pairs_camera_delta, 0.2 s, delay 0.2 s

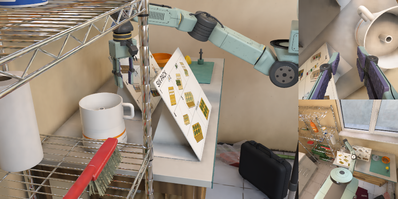R -88 -69 1138, 2 91 40, -84 24 -49, 36. Base. Camera 602, -3 -91 -40

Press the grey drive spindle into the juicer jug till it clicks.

position x=+42 y=-46 z=+81 rotation rx=+0.3 ry=-0.3 rz=-0.5 | base forward=+0 left=+0 turn_left=+0.0
